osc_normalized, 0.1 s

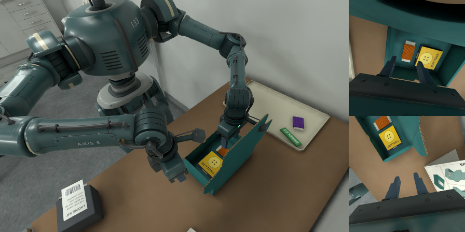R 516 -122 996, 8 14 -99, 96 -26 4, 36. L 514 128 882, 2 -1 -100, 1 -100 1, 55. Base. Camera 703 -227 1459, -56 37 -74, 64 76 -11

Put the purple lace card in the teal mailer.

[0.000, 0.000, 0.000, 0.000, 0.000, 0.000, 0.35, -0.008, 0.152, 0.033, 0.014, -0.079, 0.036, -0.13, 0.000, 0.000, 0.000]
